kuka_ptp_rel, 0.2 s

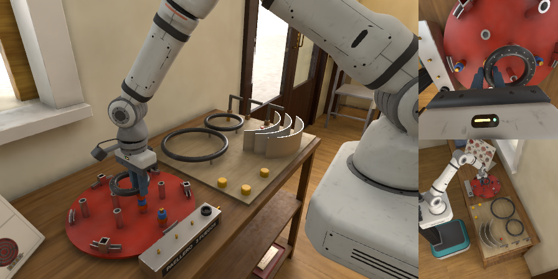R joints -25 51 95 0 34 -62, 577 244 97, 0 0 -100, 100 -5 0, 21. Torso joints 576. Base. Camera 96 593 535, 52 -72 -46, -81 -59 0

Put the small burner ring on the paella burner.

PTP_REL {A1 0.00, A2 0.44, A3 -0.09, A4 0.01, A5 -0.35, A6 -0.01}
GRIP(0.0)
